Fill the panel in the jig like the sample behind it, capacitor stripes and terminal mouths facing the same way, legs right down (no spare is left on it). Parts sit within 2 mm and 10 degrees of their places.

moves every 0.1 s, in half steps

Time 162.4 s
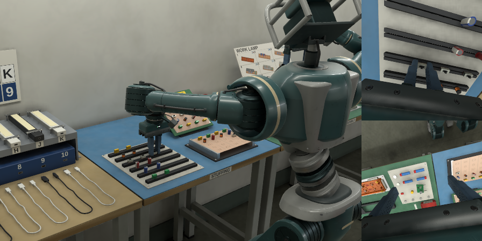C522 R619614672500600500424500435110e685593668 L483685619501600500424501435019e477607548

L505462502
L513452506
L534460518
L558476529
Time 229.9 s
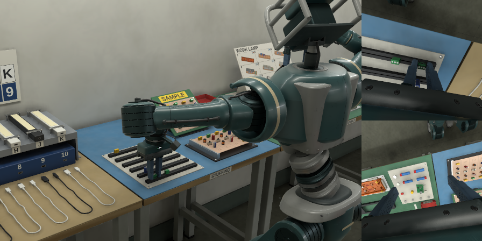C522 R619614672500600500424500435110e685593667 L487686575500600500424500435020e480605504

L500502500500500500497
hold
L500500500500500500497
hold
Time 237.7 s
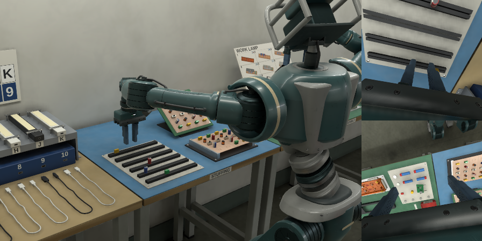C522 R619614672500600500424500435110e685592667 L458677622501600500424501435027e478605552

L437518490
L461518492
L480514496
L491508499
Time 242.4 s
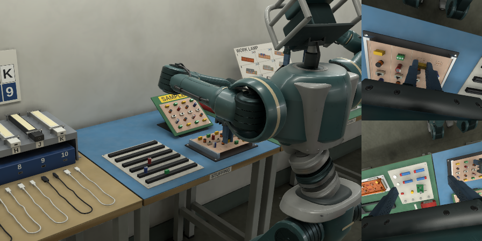C522 R619614672500600500424500435110e685593667 L553679636500600500424500435017e500603588

L504514501
L500506500
hold
hold
hold
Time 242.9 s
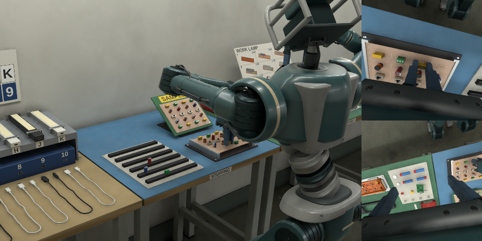C522 R619614672500600500424500435110e685593667 L554681636500600500424500435017e500604589

L500508500500500500494
L500514500
L500512500
L500506500
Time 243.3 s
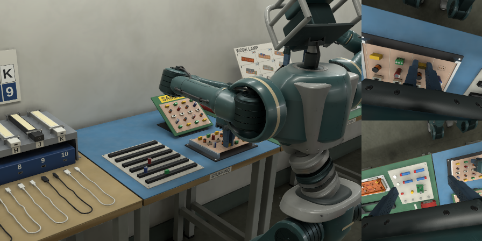C522 R619614672500600500424500435110e685593667 L554683636500600500424500435017e500606589

hold
hold
L500502500500500500510
L500502500500500500509
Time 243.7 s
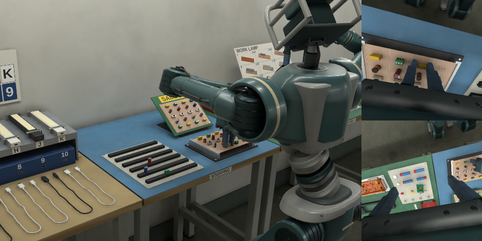C522 R619614672500600500424500435110e685593667 L554683636500600500424500435026e500606589

hold
hold
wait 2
L500488500
L499476498500498500500
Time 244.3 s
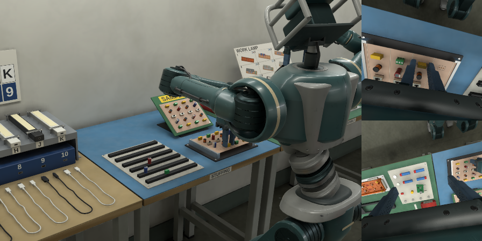C522 R619614672500600500424500435110e685593667 L554681636500600500424500435026e500605589

L496472495500488500500
L488476489500474500497
L471482476502454499500
L454490459502434499500e458480453
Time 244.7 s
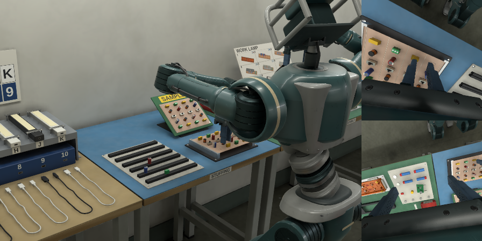C522 R619614672500600500424500435110e685593667 L549677632500600501444501417023e497602585

L445494451499420498500
L444496449499412498500
L444500447500410500500
L444500447500410500500
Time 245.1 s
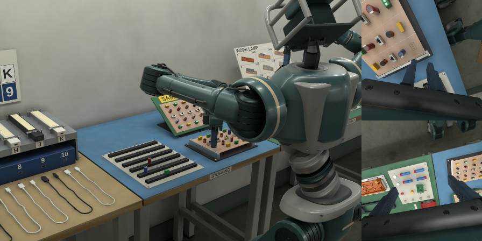C522 R619614672500600500424500435110e685593667 L537676620501600501508501400023e487599571

L442500448500408500500
L442500448500408500500e469492428
L444502447499408498500e471492423
L444500447499408498500
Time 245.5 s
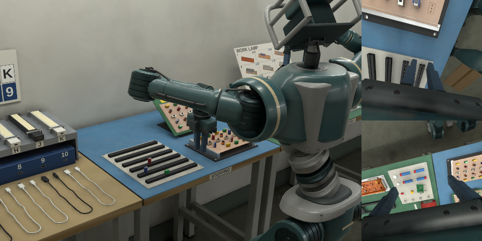C522 R619614672500600500424500435110e685592667 L524676609501600501571500430023e479598555

L442500448500410500500
L442500448500410500500
L444500447499408498500
L444502447497408499500e496504421
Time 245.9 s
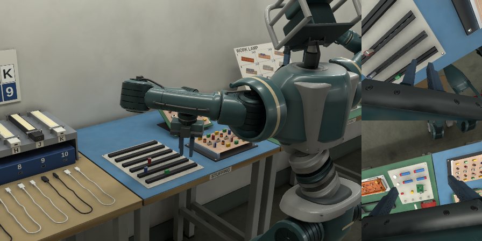C522 R619614672500600500424500435110e685592667 L511676597501600502600499493023e476600536

L444504447498410501500e501502423
L444506449498412501500e504508427
L448512452500420500500e508512430
L456518458500436500500
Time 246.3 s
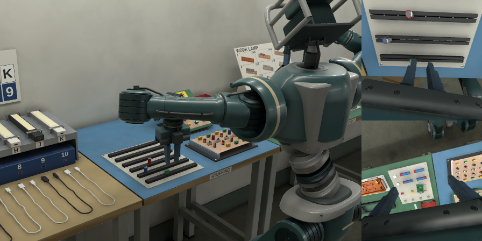C522 R619614672500600500424500435110e685592667 L500678586501600502584498554023e477602519

L471518472498460501500
L485514486498482501500
L494508496500494500500
L497504499
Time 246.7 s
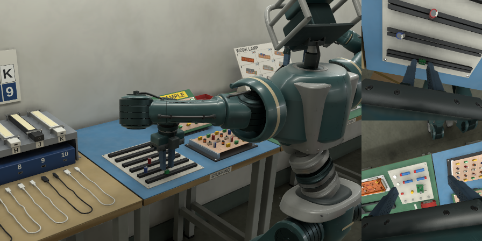C522 R619614672500600500424500435110e685593667 L497681583501600501576499565023e478604513

hold
hold
L501510502
L503520501
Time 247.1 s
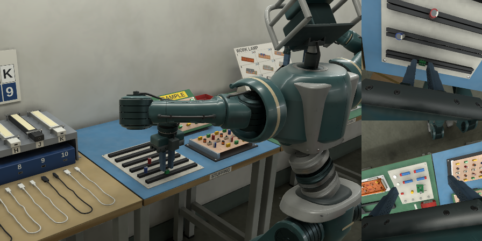C522 R619614672500600500424500435110e685593667 L497682583501600501576499565023e477604514

L503520501
L500516500500500500497
L500512500
L500508500500500500497
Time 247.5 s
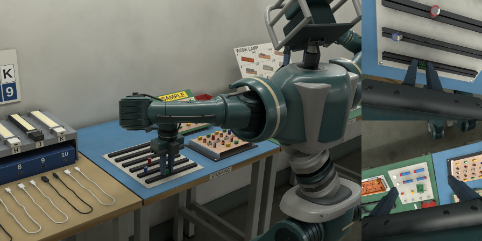C522 R619614672500600500424500435110e685593667 L497686583501600501576499565017e477605515

hold
L500500500500500500497
hold
L500498500500500500497
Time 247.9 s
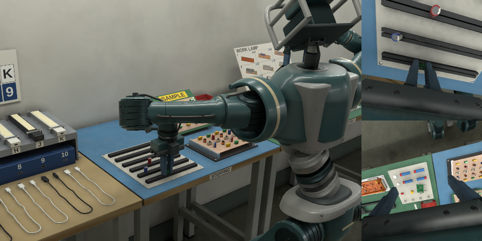C522 R619614672500600500424500435110e685593667 L497686583501600501576499565015e477605515

hold
L500500500
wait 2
L500490500
L501478502500502500500
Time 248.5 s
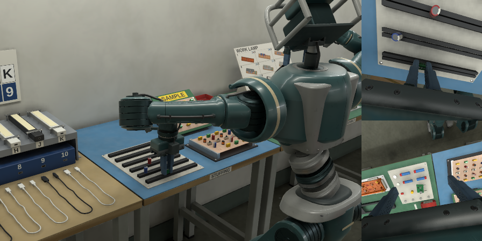C522 R619614672500600500424500435110e685593667 L497686583501600501576499565014e477605515

L506462504500512500500
L511454509499526498500
L526460527500546500500e495478529
L544476542500566500500e491478560
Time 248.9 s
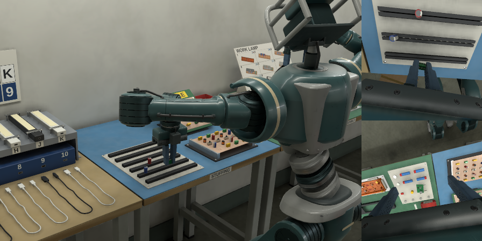C522 R619614672500600500424500435110e685593667 L500676586501600501588498548014e477602517

L550488546498580501500e491484573
L549496544499586498500e496490573
L549500544499590498500e499492572
L549500544500592500500
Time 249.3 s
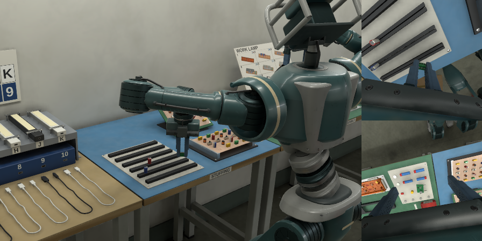C522 R619614672500600500424500435110e685592667 L511675596502600499599498485014e476599534

L547500545500592500500
L547500545499590498500
L547500545501590497500
L547498543502590499500e516496564
